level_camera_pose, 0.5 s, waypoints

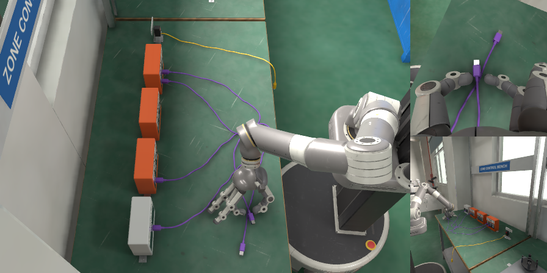R 154 1330 475, 1 77 -64, -97 -14 -18, 23, tips 0 -24 158, 30 119 162, 0 22 160, -30 125 157. Camera 2192, 0 87 50, 100 -1 0
R538832369501577436403486482023t500500500i500500500m500500500r500500500

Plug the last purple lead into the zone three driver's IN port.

R539833369501577436403486482016t500504501i500506494m500497500
